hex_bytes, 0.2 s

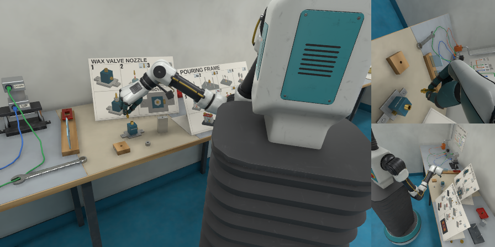R -213 429 881, -36 87 34, -72 -3 -70, 0, tips 15 36 124, 17 54 126, 6 44 64, -10 41 58, -21 41 52. Base. Camera 1382, 2 47 88, 100 -5 0

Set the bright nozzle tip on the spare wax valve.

7687128728917F893FFFF800800800800800800800800800800800800800800800800800800
